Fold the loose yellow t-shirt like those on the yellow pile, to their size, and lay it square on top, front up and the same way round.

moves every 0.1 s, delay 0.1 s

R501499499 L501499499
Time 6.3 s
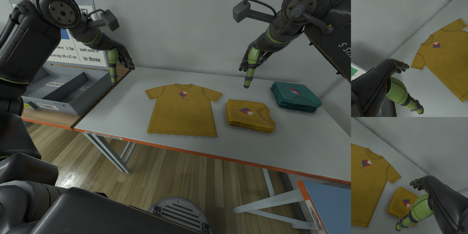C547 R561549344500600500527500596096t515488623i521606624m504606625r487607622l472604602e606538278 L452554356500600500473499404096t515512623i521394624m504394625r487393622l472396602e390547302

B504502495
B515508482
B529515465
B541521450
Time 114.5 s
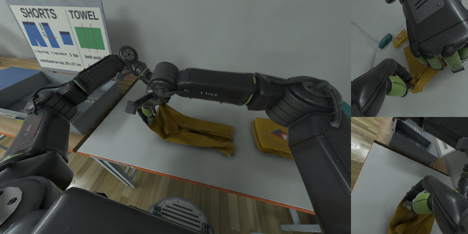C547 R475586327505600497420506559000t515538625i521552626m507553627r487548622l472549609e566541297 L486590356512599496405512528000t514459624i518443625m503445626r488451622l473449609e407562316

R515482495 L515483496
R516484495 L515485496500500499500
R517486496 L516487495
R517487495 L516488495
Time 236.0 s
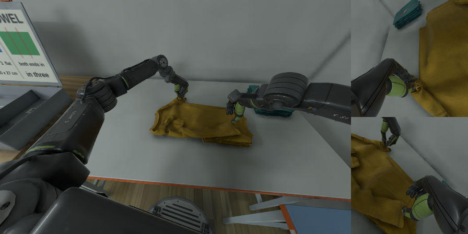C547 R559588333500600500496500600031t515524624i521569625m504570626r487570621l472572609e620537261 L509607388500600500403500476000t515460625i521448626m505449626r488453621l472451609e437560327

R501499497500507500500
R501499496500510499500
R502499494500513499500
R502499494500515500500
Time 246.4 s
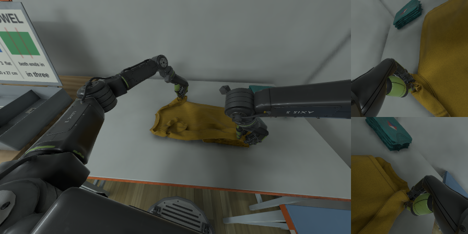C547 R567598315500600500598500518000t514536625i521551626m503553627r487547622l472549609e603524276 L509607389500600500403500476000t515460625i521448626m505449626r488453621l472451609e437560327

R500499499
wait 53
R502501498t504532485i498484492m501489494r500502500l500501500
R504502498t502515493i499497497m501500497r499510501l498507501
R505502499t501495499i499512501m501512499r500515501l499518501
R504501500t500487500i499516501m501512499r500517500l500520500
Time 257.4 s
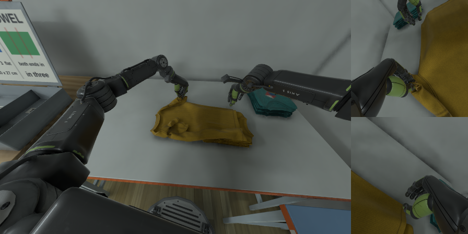C547 R575601369500600498519502598017t515533623i521564625m504565625r488566622l472568609e605538279 L509607388500600500403500476000t515460625i521448626m505449626r488453621l472451609e437560327

R501516498m500499500
R500512497m500499500
R500509497
R500504498
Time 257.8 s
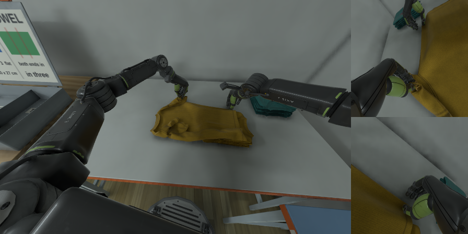C547 R575608369500600498519502598022t515529624i521566625m504565625r488566622l472568609e605542279 L509607388500600500403500476000t515460625i521448626m505449626r488453621l472451609e437560327

hold
hold
R500500499
R500501499
hold
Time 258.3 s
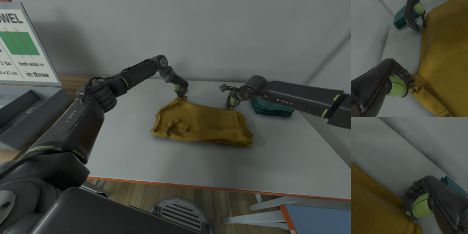C547 R575610369500600498519502598022t515529624i521566625m504565625r488566622l472568609e605543280 L509607388500600500403500476000t515460625i521448626m505449626r488453621l472451609e437560327

hold
hold
R499500499
R499501499
R500501499
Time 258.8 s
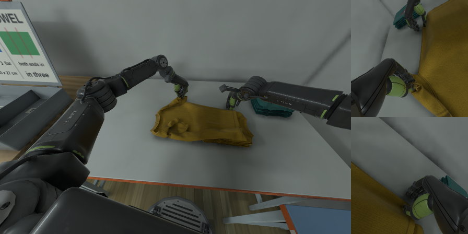C547 R575611369500600498519502598022t515529624i521566625m504565625r488566622l472568609e605543280 L509607388500600500403500476000t515460625i521448626m505449626r488453621l472451609e437560327

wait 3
R500500499
R500501499t501499500
R500501499
hold
hold
R500502499t500500501
R500503499
hold
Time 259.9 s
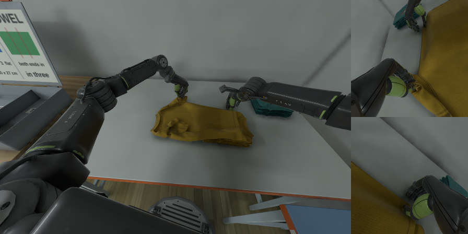C547 R575611369500600498519502598023t515528624i521566625m504565625r488566622l472568609e605543280 L509607389500600500403500476000t515460625i521448626m505449626r488453621l472451609e437560327

hold
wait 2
Rt501506500i500495500m500495500r500495500l500494500
R500502498t500506500
Rt500507499i500495500m500495500r500495500l500494500
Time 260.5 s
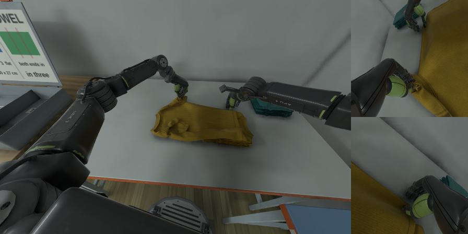C547 R575611369500600498519502598019t515529625i521564625m504563625r488564622l472565610e605544280 L509607389500600500403500476000t515460625i521448626m505449626r488453621l472451609e437560328

Rt500507499i500495500m500495500r500495500l500494500
Rt500506499i500495500m500495500r500495500l500494500
Ri500495500m500495500r500495500l500494500
Rt501504500i500494500m500495500r500495500l500494500
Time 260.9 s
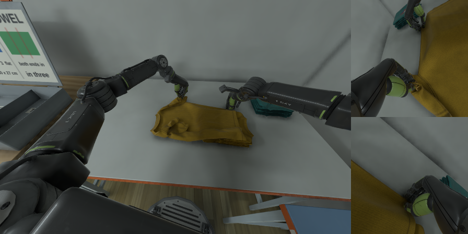C547 R575611369500600498519502598006t514536624i521557626m504557625r488558622l472558610e605543280 L509607389500600500403500476000t515460625i521448626m505449626r488453621l472451609e437560328

Rt501504500i500495500m500495500r500495500l500494500
Ri500494500m500494500r500495500l500494500
Rt500505500i500494499m500494500r500495500
Rt500505500i500494498m500494499r500495500
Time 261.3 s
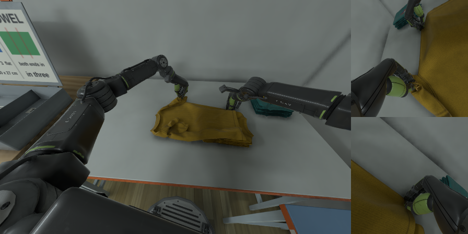C547 R575611369500600498519502598000t515539624i521552626m504552626r488552622l472551610e605543280 L509607389500600500403500476000t515460625i521448626m505449626r488453621l472451609e437560328

Rt500506500i500496499r500496500
Rt500507499
Rt501509497i499497499m500497498
Rt503521491i498489495m501493496
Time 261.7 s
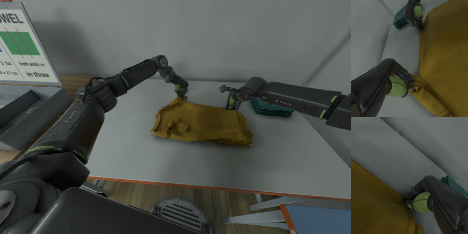C547 R575611369500600498519502598000t514541626i522550626m504548626r487547622l472549610e605543280 L509607389500600500403500476000t515460625i521448626m505449626r488453621l472451609e437560328

Rt505532484i497482492m501490495
Rt505534482i497480491m501490495
R500502499
hold
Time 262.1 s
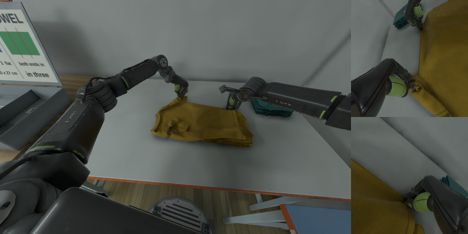C547 R575611369500600498519502598000t514547623i522549625m504546625r488547622l472549610e605543280 L509607389500600500403500476000t515460625i521448626m505449626r488453621l472451609e437560327

R499499499 L500497499
R500496498 L500495498500499500500
R500491499 L500492497500498500500
R500486499 L499490497500497500500
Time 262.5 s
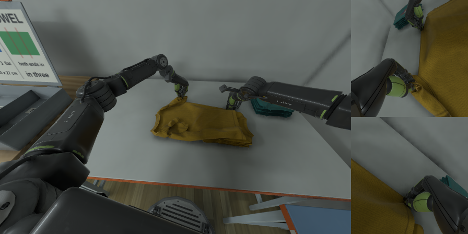C547 R575611369500600498519502598000t515547623i523550626m507546625r488547622l472549610e605543280 L509606388500600500403500475000t515460625i521448626m505449626r488453621l472451609e436560327

R500484499 L499488497500496500500
R500482499 L499488496500496500500
R500482499e498489499 L500488496500497500500
R500484499t500497501i498500500m497504500r500504500l500501500 L499489497500497500500
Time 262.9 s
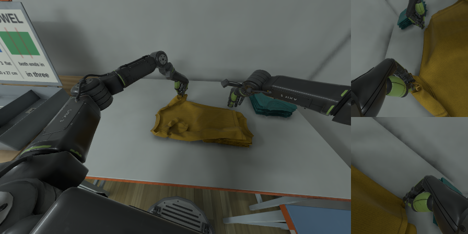C547 R575604369500600498519502598000t515547623i523550626m507546625r488547622l472549610e605540279 L509601387500600500405500469000t515460625i521448626m505449626r488453621l472451609e434557327

R500487499l500503500 L499490497500497500500
R500490499t500497501 L500492498
R500493499t501505498i499494498m500501500 L500495498500499500500
Rm500501500
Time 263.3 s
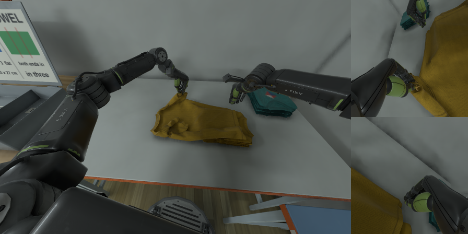C547 R575599369500600498519502598000t514546624i521553626m504548624r488551622l472552610e605537278 L509598387500600500406500466000t515460625i521448626m505449626r488453621l472451609e433555327

Rt501503498i500495498
Rt500499500i500496499m499502501 L500499499
Rt500498500i500497499
R500499499t500499500
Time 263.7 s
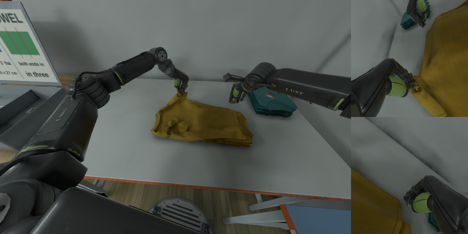C547 R575599369500600498519502598000t514546623i522553626m504548625r488551622l472552610e605536278 L509598387500600500406500466000t515460625i521448626m505449626r488453621l472451609e432555327

Rt500498500i500498499m500502501
Rm500503501
hold
hold
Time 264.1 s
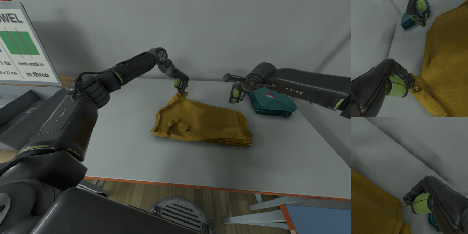C547 R575599369500600498519502598000t513543623i522550625m503551626r488551622l472552610e605536278 L509598387500600500406500466000t515460625i521448626m505449626r488453621l472451609e432555327

Rt501502499
Rm500499500
hold
Rt501503499m500499499
Rm500499499
Rm500499499
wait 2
R499499499500503500500t501501499i501503501r500501500l500502500
R499499499501507500500t501493500i502510502m500506500r500508500l499508500
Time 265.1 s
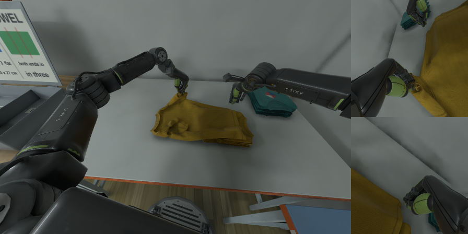C547 R575599369500600498519502598000t513542623i522549625m503551625r488551622l472552610e605537278 L509598387500600500406500466000t515460625i521448626m505449626r488453621l472451609e432555327

R498499499501511500500t501482501i502518502m499517502r500513500l499515500
R498499499500513500500t500478501i501518501m500516501r500516500l500517500
R497500499501515500500t500484500i500517499m501512499r500510500l500511500
R498500499501516500500i499511499m501507499r500509500l501508499
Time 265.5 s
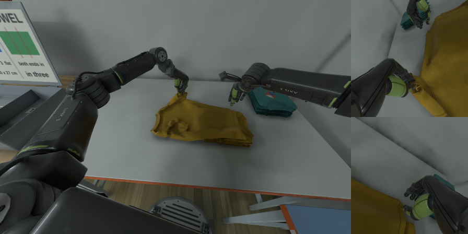C547 R575599369500600499536501593026t513525624i524565627m503566626r487565622l472568610e603536280 L509598387500600500406500466000t515460625i521448626m505449626r488453621l472451609e432555327

R497501499501516499500t501498500i498505499
R498501499501516499500
R498502499500515500500l500501500
R498503499500515500500t501501501
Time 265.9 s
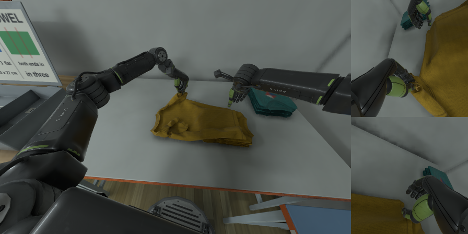C547 R574600369500600500557500582036t514521624i522573626m503571626r487571622l473574609e598535283 L509598387500600500406500466000t515460625i521448626m505449626r488453621l472451609e433555327

R498504499500514500500i500499500
R498504498500514499500
R498507498500514499500t500501500
R498511498501513500500
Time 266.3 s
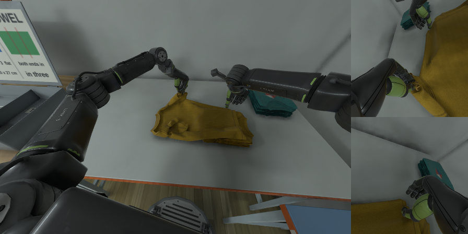C547 R573602369500600500574500568035t515522625i522572626m503571626r487572622l473574609e593536287 L509598387500600500406500466000t515460625i521448626m505449626r488453621l472451609e433555327

R499514498501512500500t500501500
R499515499500511500500
R499513499500508500500
R500509498500506500500
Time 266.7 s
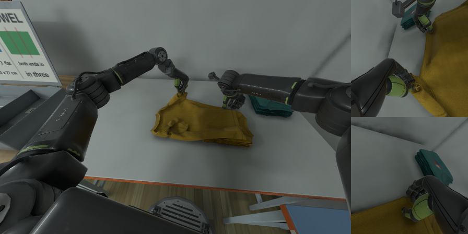C547 R572609369500600500584500554034t515522624i522572626m503571626r487572622l473574609e588539290 L509598387500600500406500466000t515460625i521448626m505449626r488453621l472451609e433555327

R500504498
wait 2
R500499499
hold
R500500499
R501501499
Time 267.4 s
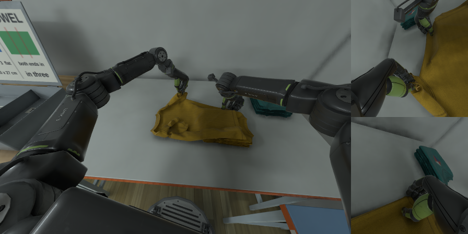C547 R572611369500600500586500550034t515523625i522572626m503571626r487572622l473574609e587541291 L509598387500600500406500466000t515460625i521448626m505449626r488453621l472451609e433555327

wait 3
R500501499t501500500
hold
hold
R500501498501500498500t501505500i499493500m501494500r500495500l500495500
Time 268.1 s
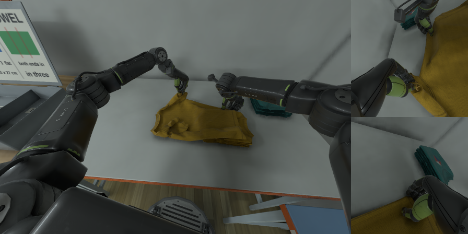C547 R572611369500600500586500550034t515522624i522572626m503571626r487572622l473574609e587541291 L509598387500600500406500466000t515460625i521448626m505449626r488453621l472451609e433555327

R500502498503500496500
Rt500505500i500492500r500495500l500495500
R500502499t500505500i500492500m500494500r500494500l500495500
R501502499500500499500t500505500i500493500m500495500r500495500l500495500
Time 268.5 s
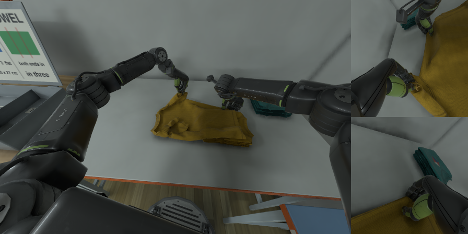C547 R572611369503600502586496550025t515525624i521565626m504565626r487567622l473569609e587541292 L509598387501600500406500466000t515460625i521448626m505449626r488453621l472451609e433555327

R501502499t500505500i500492499m500494500r500494500l500495500
Rt501505500i500492499m500494500r500494500l500495500
Rt500505500i500493500m500494500r500494500l500495500
Rt500506500i500495500m500494500r500494500l500495500
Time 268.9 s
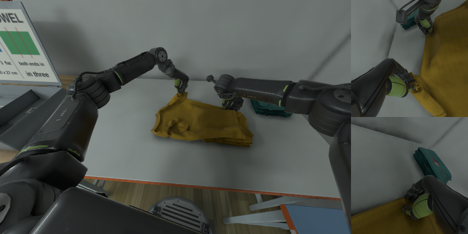C547 R572611369503600502586496550013t515530625i521556626m504559626r487560622l473563609e586541292 L509598387501600500406500466000t515460625i521448626m505449626r488453621l472451609e433555327

Rt500506500i500494499m500494500r500494500l500495500
Rt500506499i500494498m500494499r500494500l500495500
Rt500507500m500494500r500494500l500495500
Rt500507499m500495499r500494499l500495500
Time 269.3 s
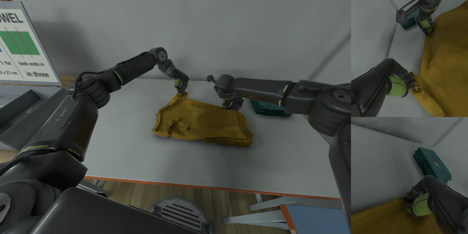C547 R572611369504600502586496550000t515535625i521549625m504552626r487553622l473557609e586541292 L509598387501600500406500466000t515460625i521448626m505449626r488453621l472451609e433555327

Rt500506500l500495500
Rt500508499l500495500
Rr500499500
Rt501510497i499498499m500497499
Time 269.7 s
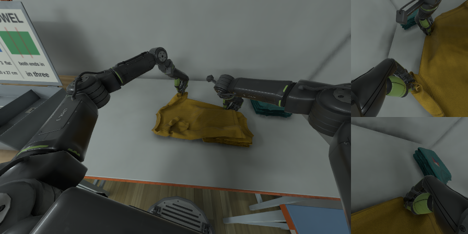C547 R572611369504600502586496550000t515538626i521548625m504549626r487547621l472551609e586541292 L509598387501600500406500466000t515460625i521448626m505449626r488453621l472451609e433555327

Rt503522491i499491496m500493497
Rt504533483i498484492m501490494
Rt505534482i498481491m501490494
Rt505531483
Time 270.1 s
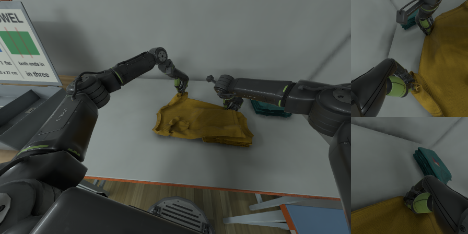C547 R572611369504600502586496550000t514544624i522550625m504545625r487547621l473549609e586541292 L509598387501600500406500466000t515460625i521448626m505449626r488453621l472451609e433555327

hold
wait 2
R501498498
R501495498499500501500
R501491499499499501500
